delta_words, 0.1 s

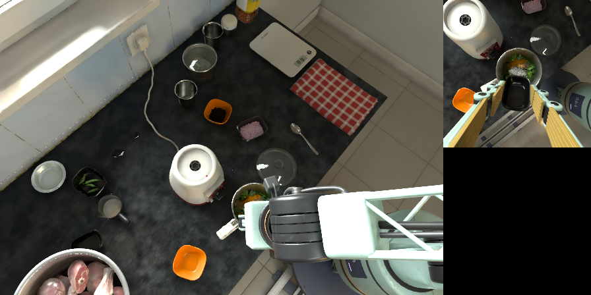R 128 761 100, 0 99 15, 100 0 3, 58. Base. Camera 966, 4 93 36, 100 -4 0

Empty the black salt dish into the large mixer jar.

R right 2 up 1 away 9 tipaway 11 close 5
